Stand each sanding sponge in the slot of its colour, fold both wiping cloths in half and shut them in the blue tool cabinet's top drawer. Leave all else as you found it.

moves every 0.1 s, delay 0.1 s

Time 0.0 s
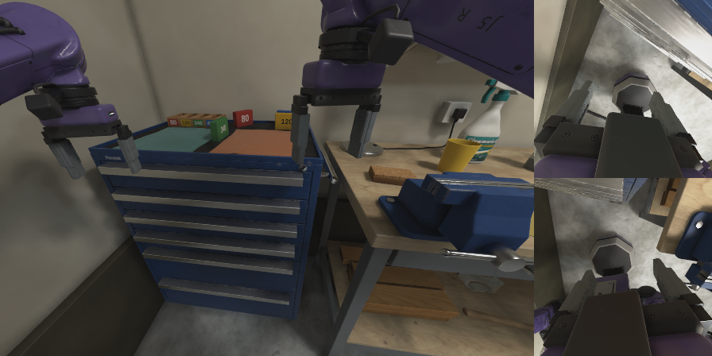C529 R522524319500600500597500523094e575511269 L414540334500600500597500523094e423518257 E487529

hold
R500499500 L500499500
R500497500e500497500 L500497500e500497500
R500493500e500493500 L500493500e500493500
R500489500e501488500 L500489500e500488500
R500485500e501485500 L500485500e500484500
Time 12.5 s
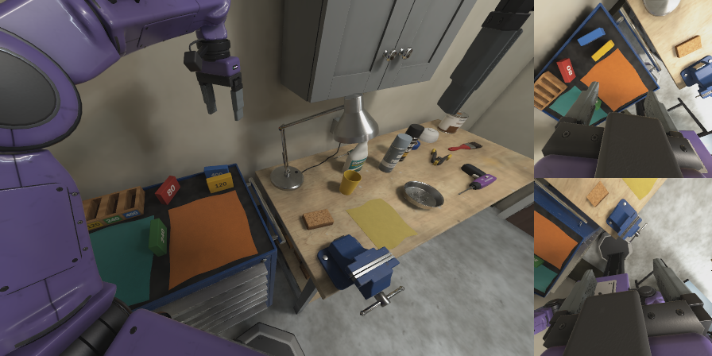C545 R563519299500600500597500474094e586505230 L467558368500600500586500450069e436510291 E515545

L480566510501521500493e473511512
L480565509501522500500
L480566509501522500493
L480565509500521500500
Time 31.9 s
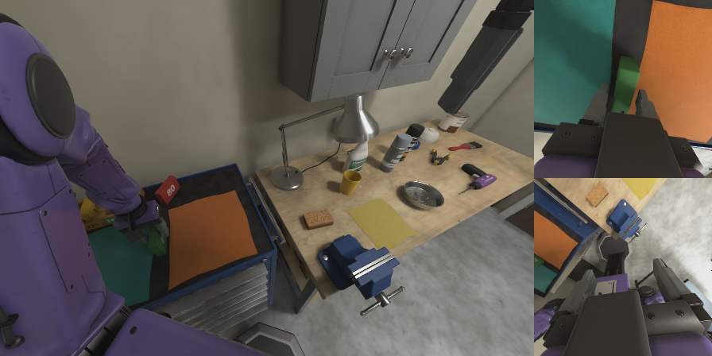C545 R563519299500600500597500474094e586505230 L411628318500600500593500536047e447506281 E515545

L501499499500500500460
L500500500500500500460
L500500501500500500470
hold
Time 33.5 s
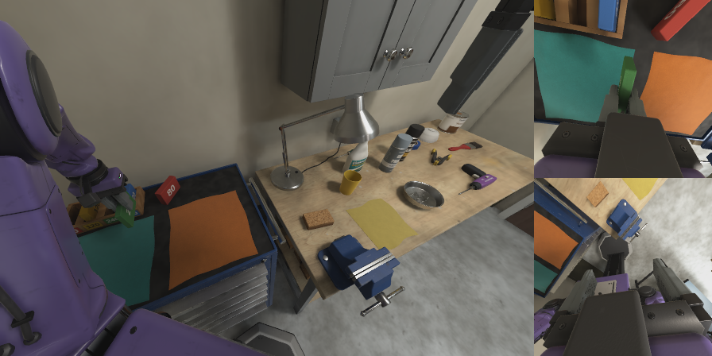C545 R563519299500600500597500474094e586505229 L388604331499600505593499537019e444507284 E515545

L443498531505499503500
L442499531505499503500
L444501530505499503500
L455509525504499502500e468519518
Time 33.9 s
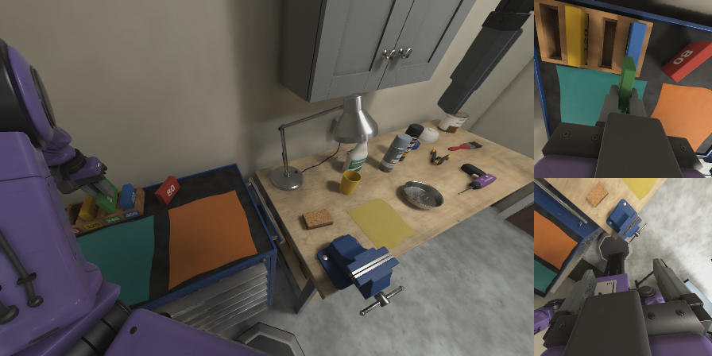C545 R563519299500600501597500474094e586506230 L368603342496599511592500538019e428512292 E515545

L469518518504499502500
L484526510
L494527504
L499520501
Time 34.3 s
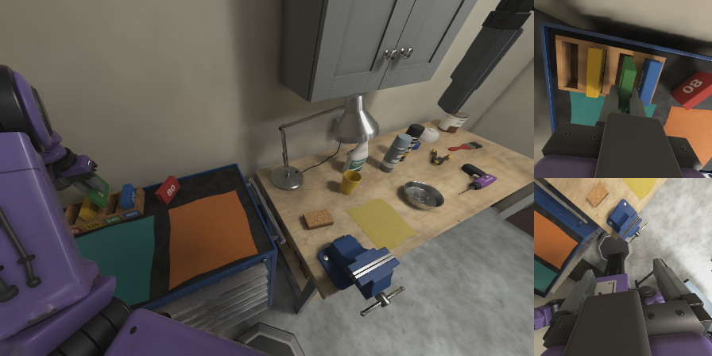C545 R563519299500600500597500474094e585505230 L357611348494599514592500539019e420518297 E515545

hold
hold
hold
hold
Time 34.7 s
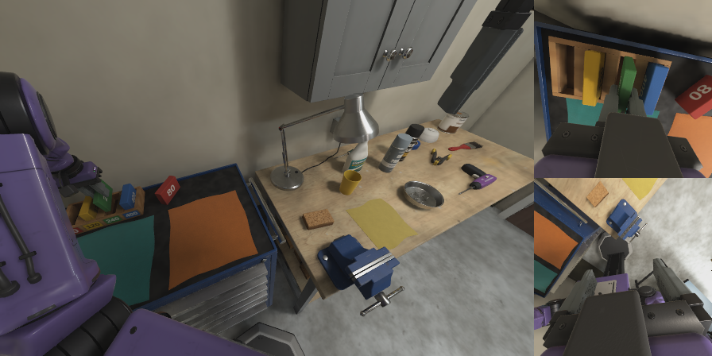C545 R563519299500600500597500474094e585505230 L357614349494599515592500539019e420518298 E515545

hold
L500505499499501500500
L500509498498501499500
L500512498497500498500
L500509498496500498500
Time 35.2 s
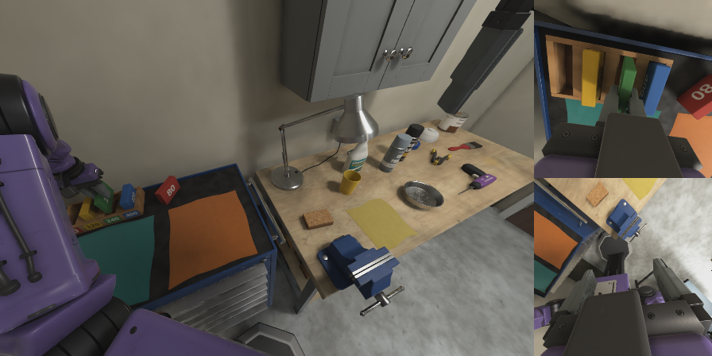C545 R562519299500600500597500474094e585505230 L357616348495599513592500539019e419520299 E515545

L501508499494500498500
L501506499493500497500
L500510501492500497500
L499514501493500497500
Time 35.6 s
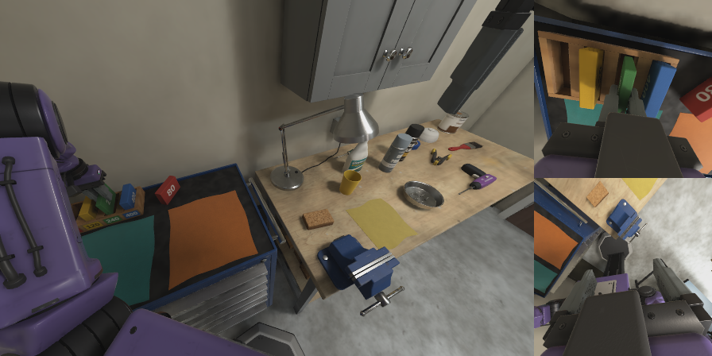C545 R563519299500600500597500474094e585505230 L357619348498600505592500539019e417523302 E515545

L499517501494500498500
L499516501496500498500
L500512501
L500507501499500500528
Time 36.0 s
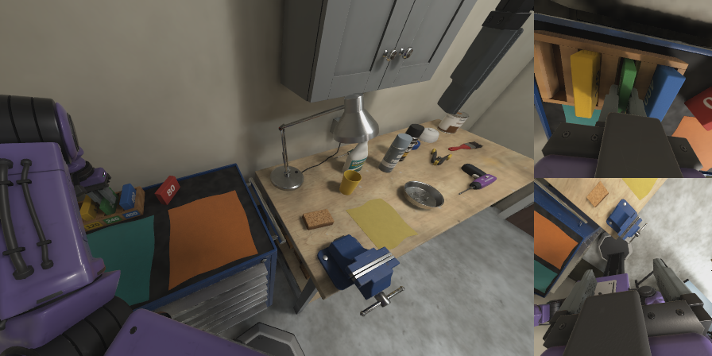C545 R563519299500600500597500474094e586505230 L357625349501600498592500539019e415529305 E515545

L500503501500500500500
hold
hold
hold
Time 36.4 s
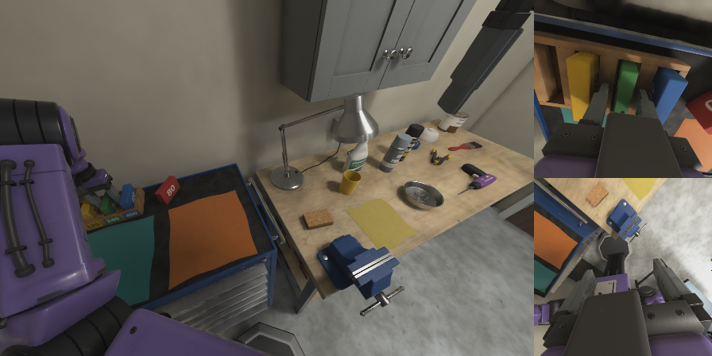C545 R563519299500600500597500474094e585505230 L357626349501600498592500539047e414529306 E515545

hold
L500484500
L502469501500501500500
L513458505501505500500e517481491
L527460510500510500500e524480492
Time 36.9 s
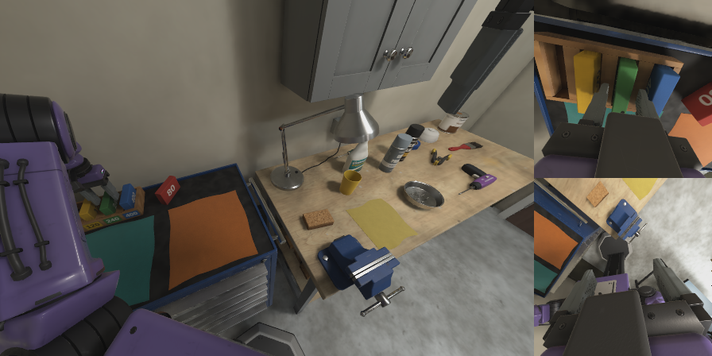C545 R563519299500600500597500474094e586505230 L359615350501600499594500535047e417525303 E515545

L543476518500516500500e529484495
L554493523500521500500e529490499
L561507526500524500500
L561511527501524500500
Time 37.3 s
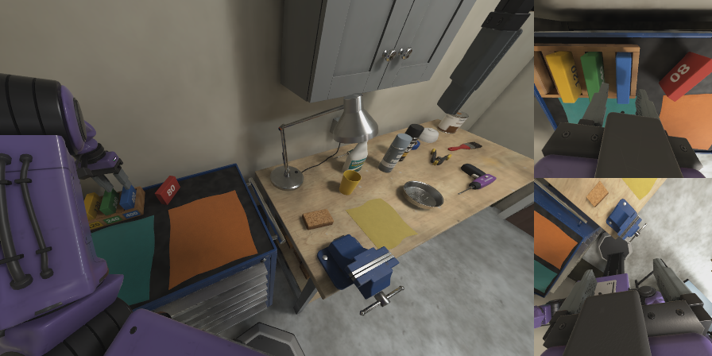C545 R563519299500600500597500474094e585505230 L378613358500600499599500510047e427521302 E515545

L558511525501523500500
L553509522501521499500
L543507518500517499500
L532505513500513500500
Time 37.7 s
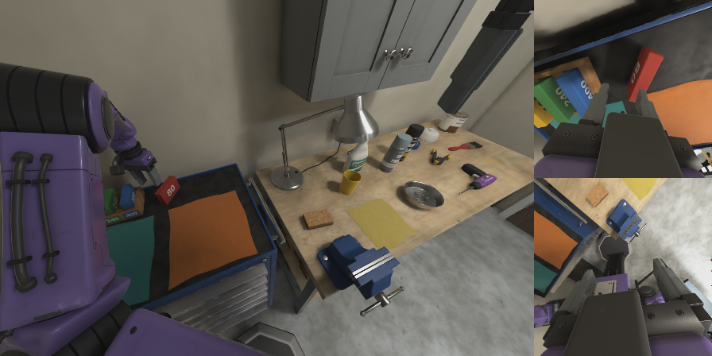C545 R562519299500600500597500474094e585505230 L395616365500600500599500487047e435521304 E515545

L519503508500508500500
hold
hold
hold
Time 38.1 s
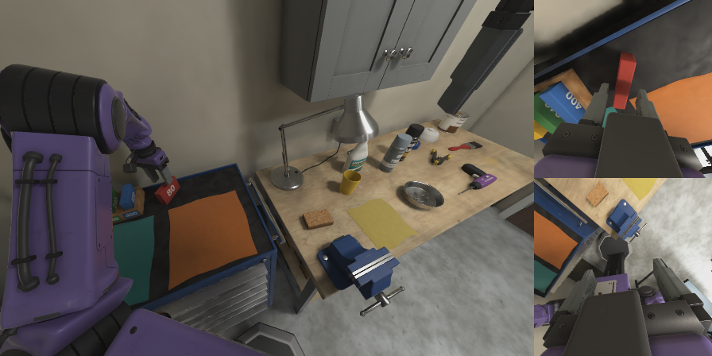C545 R562519299500600500597500474094e585505230 L400616367500600500598500480047e437521304 E515545

hold
hold
L500512500
L500523500
